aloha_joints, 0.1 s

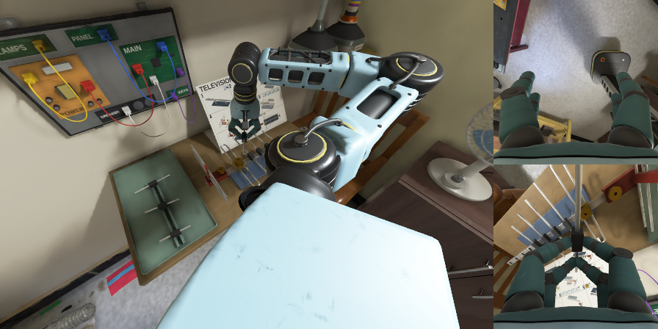R joints 78 123 -73 135 91 -87 -13, 266 -470 1032, 7 -13 -99, 90 43 1, 9, tips 19 -10 129, 19 15 130, -19 5 131, -19 -4 131. L joints -67 77 94 122 100 -115 110, 304 440 1112, 0 0 -100, 0 -100 0, 112, tips 19 66 131, 19 -66 131, -19 -66 131, -19 66 131. Torso joints 723. Base. Head -66 52. Camera 81 -69 1416, 25 -56 -79, -91 -41 0
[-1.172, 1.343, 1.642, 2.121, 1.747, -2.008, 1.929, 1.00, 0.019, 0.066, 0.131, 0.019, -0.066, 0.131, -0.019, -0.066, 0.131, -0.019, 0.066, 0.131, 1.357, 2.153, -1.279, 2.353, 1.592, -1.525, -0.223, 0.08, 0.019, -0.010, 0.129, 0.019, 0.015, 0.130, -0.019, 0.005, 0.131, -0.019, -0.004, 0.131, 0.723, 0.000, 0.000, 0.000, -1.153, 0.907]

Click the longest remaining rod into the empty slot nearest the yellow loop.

[-1.172, 1.343, 1.642, 2.122, 1.746, -2.008, 1.929, 1.00, 0.019, 0.066, 0.131, 0.019, -0.066, 0.131, -0.019, -0.066, 0.131, -0.019, 0.066, 0.131, 1.377, 2.332, -1.407, 2.211, 1.573, -1.383, -0.778, 0.00, 0.019, 0.016, 0.113, 0.019, -0.026, 0.100, -0.019, -0.035, 0.094, -0.019, 0.036, 0.094, 0.723, 0.000, 0.000, 0.000, -1.153, 0.907]
